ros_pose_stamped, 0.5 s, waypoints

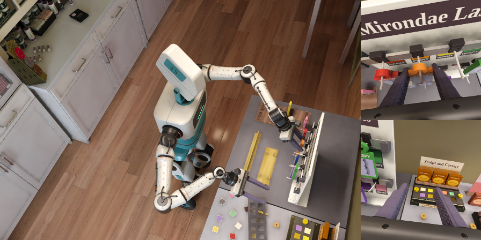R 579 -315 279, 91 -1 -41, -1 -100 0, 63. L 697 9 287, 59 -2 -80, -3 -100 0, 50. Base. Camera 590 -928 1897, -29 47 -83, 93 35 -13
right_pose: {position: {x: 0.5791, y: -0.3146, z: 0.2791}, orientation: {x: 0.838, y: -0.004, z: 0.545, w: 0.005}}
right_gripper: {position: 0.0627}
left_pose: {position: {x: 0.6966, y: 0.0093, z: 0.2866}, orientation: {x: 0.950, y: -0.015, z: 0.313, w: 0.003}}
left_gripper: {position: 0.0505}
base: {forward: 0.0000, left: 0.0000, turn_left: 0.000}

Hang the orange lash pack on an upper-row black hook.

right_pose: {position: {x: 0.5789, y: -0.3150, z: 0.2793}, orientation: {x: 0.838, y: -0.004, z: 0.545, w: 0.005}}
left_pose: {position: {x: 0.6982, y: 0.0088, z: 0.2855}, orientation: {x: 0.949, y: -0.015, z: 0.316, w: 0.003}}
left_gripper: {position: 0.0635}
base: {forward: 0.0001, left: 0.0000, turn_left: 0.000}
